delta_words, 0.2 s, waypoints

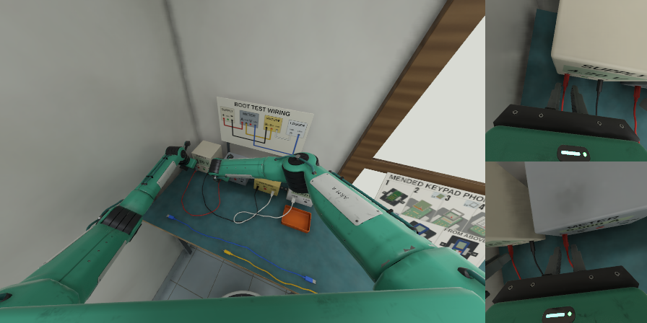R -120 710 585, -5 88 47, 90 24 -36, 21. L -288 710 656, 16 91 39, 93 0 -38, 21. Base. Camera 775, 0 71 71, 100 0 0

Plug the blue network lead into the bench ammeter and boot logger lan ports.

R left 3 up 20 near 43 cw 3 tipright 1 L left 14 up 20 near 38 ccw 3 tipright 1 B500500500
